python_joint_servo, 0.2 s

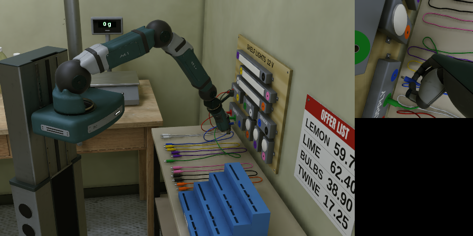R joints -58 65 79 8 138, 423 604 90, 6 87 -49, 33 -48 -81, 0, tips 18 36 106, 19 55 108, 6 45 63. Torso joints 810. Base. Camera 879 -1002 854, -37 83 -41, 91 41 2
arm.servo_j([-1.013, 1.131, 1.381, 0.131, 2.403])
arm.gripper.move(0.000)
arm.move_thumb(0.018, 0.036, 0.106)
arm.move_index(0.019, 0.055, 0.108)
arm.move_middle(0.006, 0.045, 0.063)
torso.move(0.810)
base.move(0.000, 0.000, 0.000)

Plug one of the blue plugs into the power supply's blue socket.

arm.servo_j([-1.014, 1.130, 1.382, 0.128, 2.402])
arm.move_thumb(0.021, 0.059, 0.091)
arm.move_index(0.024, 0.034, 0.090)
